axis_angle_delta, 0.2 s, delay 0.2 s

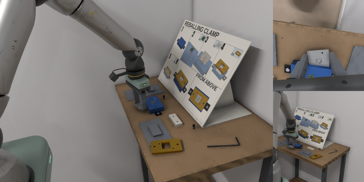R 488 256 21, 1 1 -100, -24 97 0, 45. Camera 332 -482 482, 17 86 -47, 96 -25 -11

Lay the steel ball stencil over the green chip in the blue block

position: -0.7 -0.1 0.0; rotation: -0.24 0.97 -0.01 0.7; gripper: 3.4
